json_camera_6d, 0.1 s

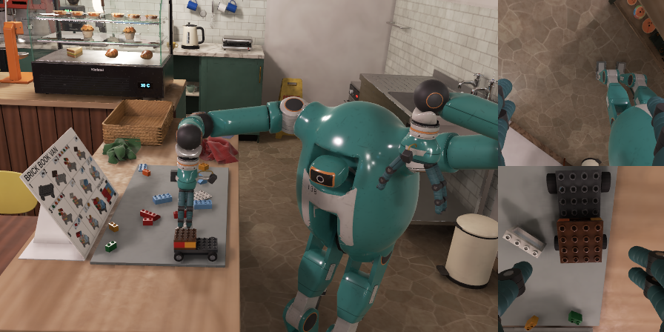R -184 137 1348, -10 92 38, 10 38 -92, 95, tips 0 -57 146, 12 54 146, -12 55 147. L 376 67 1083, -5 92 39, -72 -31 62, 126, tips 0 75 145, 12 -74 147, -12 -74 147. Base. Camera 807, 5 -92 -39
{"right": {"position": [-0.184, 0.137, 1.348], "rotation": [0.991, 0.050, 0.128, 0.099, 0.385, -0.918], "gripper": 0.095, "thumb": [0.000, -0.057, 0.146], "index": [0.012, 0.054, 0.146], "middle": [-0.012, 0.055, 0.147]}, "left": {"position": [0.376, 0.067, 1.083], "rotation": [-0.691, 0.252, -0.678, -0.721, -0.305, 0.622], "gripper": 0.126, "thumb": [0.000, 0.075, 0.145], "index": [0.012, -0.074, 0.147], "middle": [-0.012, -0.074, 0.147]}, "base": [0.000, 0.000, 0.000]}

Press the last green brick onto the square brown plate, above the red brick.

{"right": {"position": [-0.184, 0.138, 1.348], "rotation": [0.991, 0.050, 0.128, 0.099, 0.385, -0.918], "gripper": 0.126, "thumb": [0.000, -0.074, 0.146], "index": [0.012, 0.071, 0.147], "middle": [-0.012, 0.071, 0.147]}, "left": {"position": [0.376, 0.067, 1.082], "rotation": [-0.691, 0.253, -0.677, -0.721, -0.305, 0.622], "gripper": 0.126, "thumb": [0.000, 0.075, 0.145], "index": [0.012, -0.074, 0.147], "middle": [-0.012, -0.074, 0.147]}, "base": [0.000, 0.000, 0.000]}
